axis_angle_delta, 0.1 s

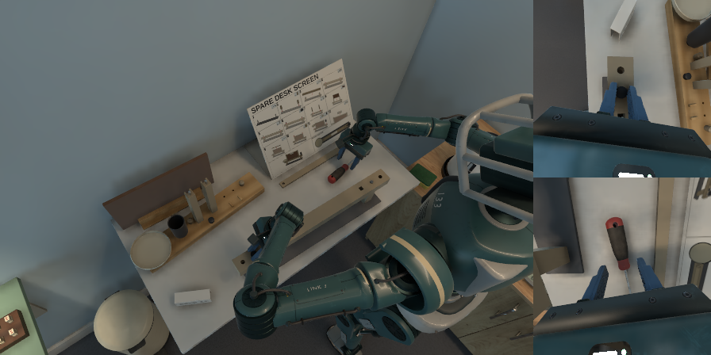R 483 -84 63, -2 19 -98, 98 17 1, 52. L 356 406 141, 11 49 -86, 97 -23 0, 20. Base. Camera 22 588 1220, 42 -29 -86, -56 -83 0

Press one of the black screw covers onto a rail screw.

right position: 0.1 0.1 0.0; rotation: -0.80 0.49 -0.35 0.1
left position: 0.0 0.0 -0.3; rotation: -0.93 0.33 -0.17 0.7; gripper: 0.0
base: 0.0 0.0 0.0
